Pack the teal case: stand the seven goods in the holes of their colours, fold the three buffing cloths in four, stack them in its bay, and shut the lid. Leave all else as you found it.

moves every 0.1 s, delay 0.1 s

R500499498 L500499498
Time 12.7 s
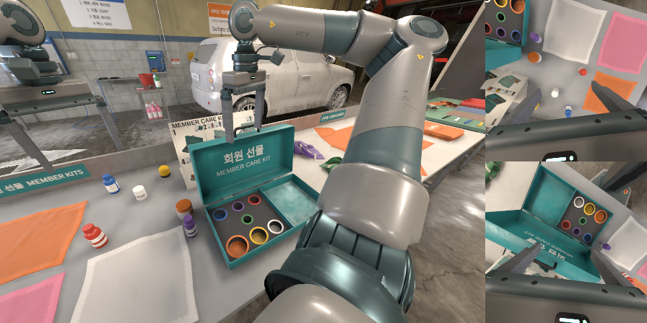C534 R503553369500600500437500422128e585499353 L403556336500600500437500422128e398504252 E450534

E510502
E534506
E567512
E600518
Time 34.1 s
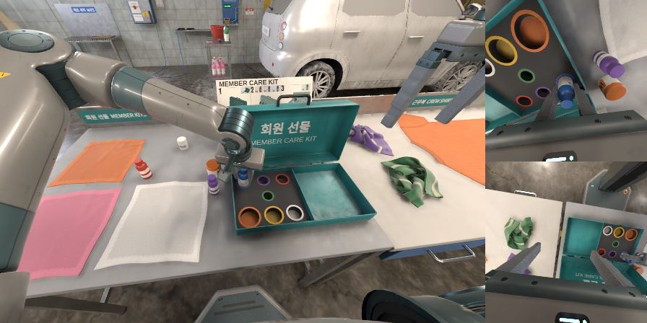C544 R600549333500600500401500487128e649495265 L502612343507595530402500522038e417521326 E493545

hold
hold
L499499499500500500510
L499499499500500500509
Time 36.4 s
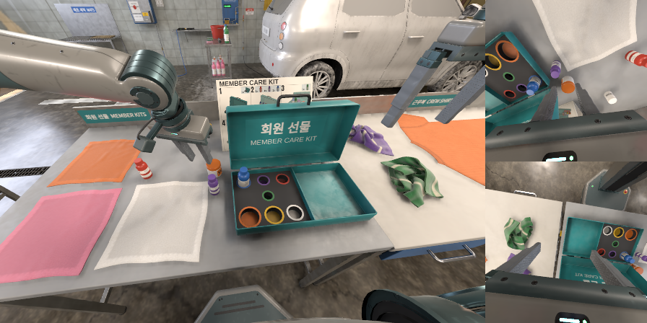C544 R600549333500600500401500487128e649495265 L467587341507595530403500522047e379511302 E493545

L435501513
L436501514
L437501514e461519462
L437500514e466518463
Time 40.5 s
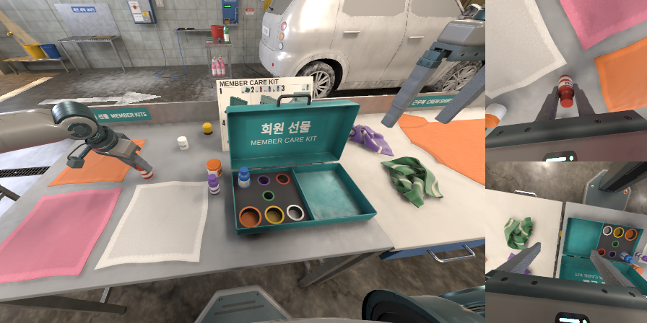C544 R600549333500600500401500487128e649495265 L407614355507595530403500522036e347538272 E493545

hold
hold
hold
hold
L500490499
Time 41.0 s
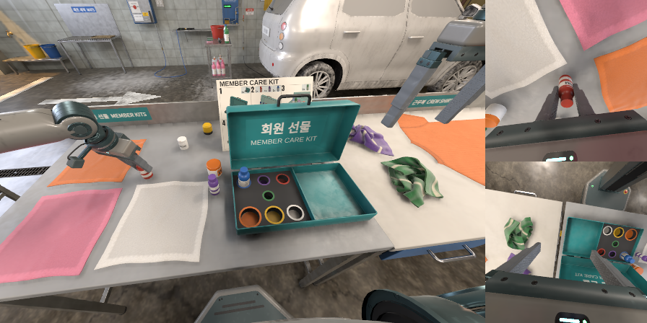C544 R600549333500600500401500487128e649495265 L407614355507595530403500522035e347538272 E493545

L500480499
L500465499
L500454499
L501444499e503476497
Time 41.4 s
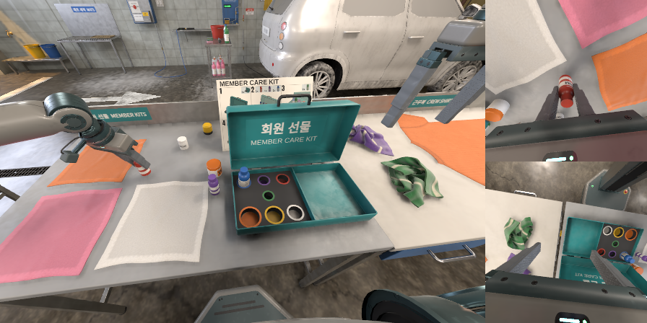C544 R600549333500600500401500487128e650495265 L407607355507595530403500522035e347537271 E493545

L506439497e505473499
L519446492e509474506
L535457487e512475512
L549473482500500500500e516477519
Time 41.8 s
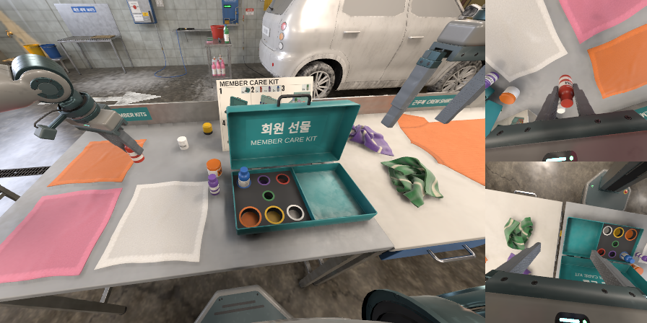C544 R600549333500600500401500487128e650495265 L410589354507595530403500522035e348529270 E493545

L557484479e520478524
L561490477e523479528
L562493476e527479531
L562494476e530478532
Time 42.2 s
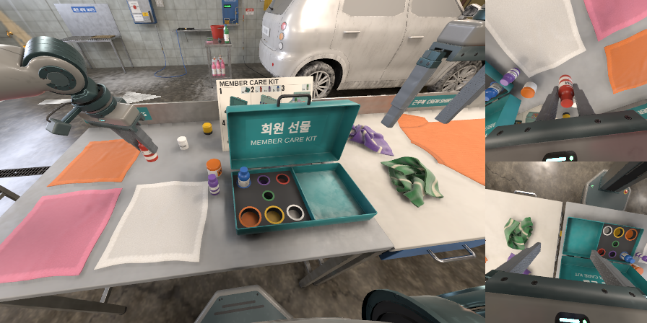C544 R600549333500600500401500487128e649495265 L429583347506595530402499522035e354521277 E493545

L562495476e534478534
L562494477e538476534
L562494477
L562494478
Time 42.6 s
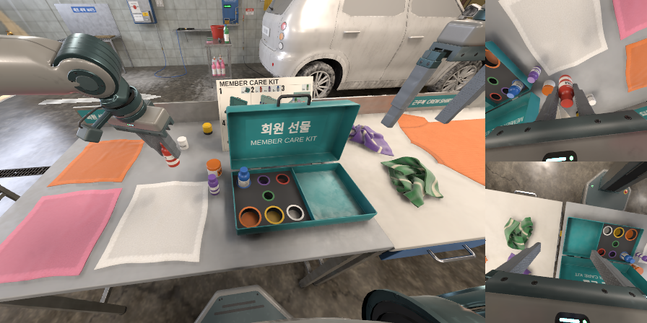C544 R600549333500600500401500487128e649495265 L450582340506595530402500522035e364513288 E493545

L562495479
L563496484
L564497490e559481534
L565498497e562483532
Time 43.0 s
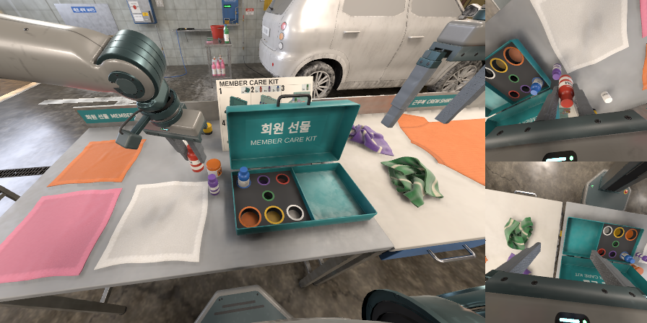C544 R600549333500600500401500487128e649495265 L473580335506595530402499522035e386504303 E493545

L565498502
L565499505
L564499506
L564499506
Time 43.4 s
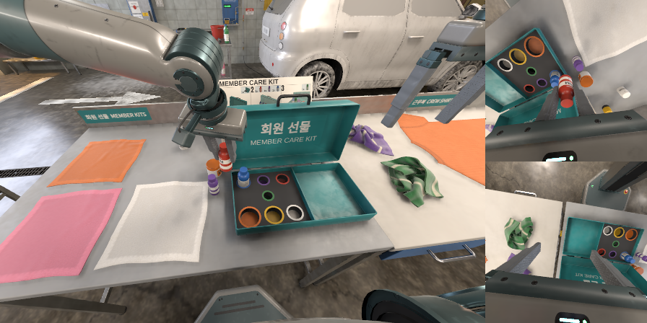C544 R600549333500600500401500487128e649495265 L492580336506595530402500522035e402500311 E493545

L564498506e565497517
L565498506e565498514
L565499506e565500511
L565501506e564503509
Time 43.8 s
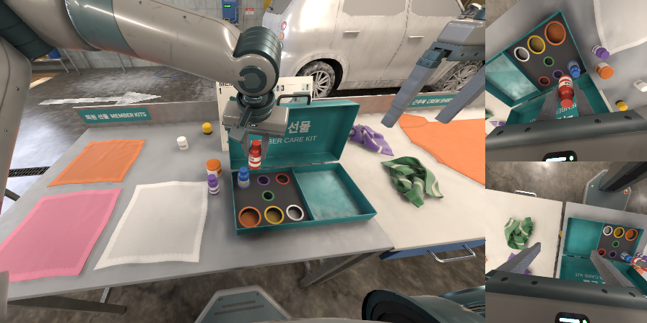C544 R600549333500600500401500487128e649495265 L513580339506595529402500522035e423499317 E493545

L562506507
L552520511
L539535514
L524545516
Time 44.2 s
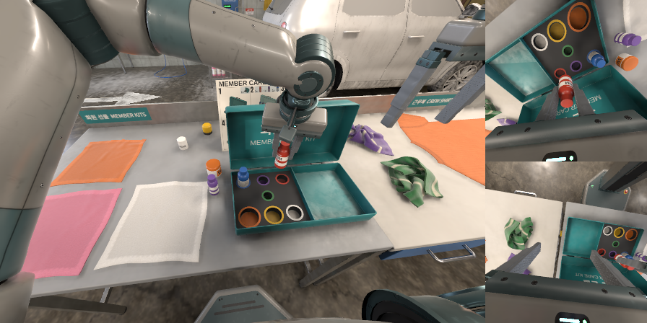C544 R599549333500600500401500487128e648495265 L533584342506595529402499522035e444501321 E493545

L514546515
L506539512
L503529508e508518507
L501516504
